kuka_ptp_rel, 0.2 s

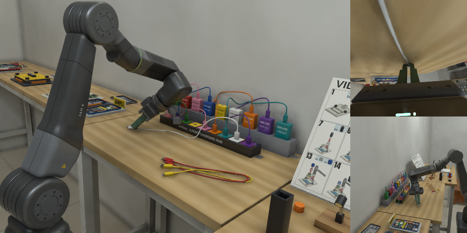R joints -12 32 75 43 88 67, 490 199 22, -33 63 -71, -89 -46 0, 8. Torso joints 226. Base. Camera -130 -672 385, 65 70 -29, 74 -67 4

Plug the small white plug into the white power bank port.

GRIP(4.8)
